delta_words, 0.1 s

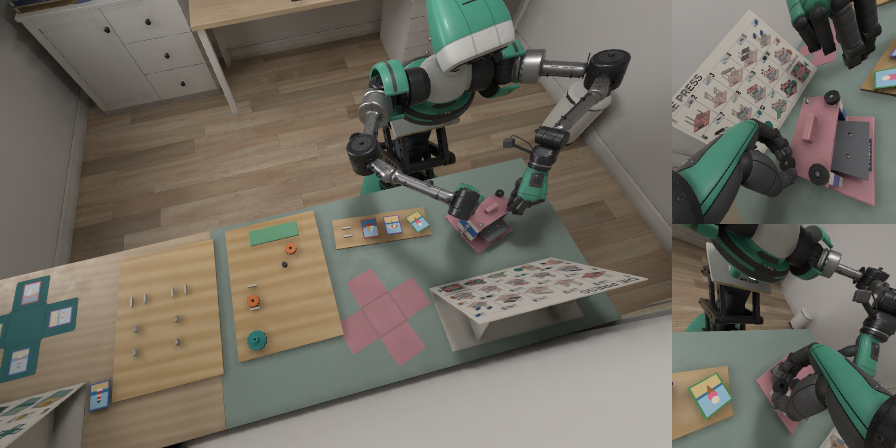R 327 867 466, 0 100 0, 56 -1 83, 17, tips 15 30 124, 24 62 125, 6 63 125, -11 43 56, -22 42 51. L 523 899 493, 1 100 1, 26 -1 97, 18, tips 17 -30 124, 23 -63 125, 6 -63 125, -10 -41 57, -22 -41 52. Base. Camera 1021, -3 90 43, 100 4 0

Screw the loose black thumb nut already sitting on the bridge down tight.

R right 0 close 16t502517495i499492498m500491496r500500500l501500501 L right 2 up 2 near 2 cw 24 close 15t497486496i499505499m500506498r499498499l500499499 B500500500
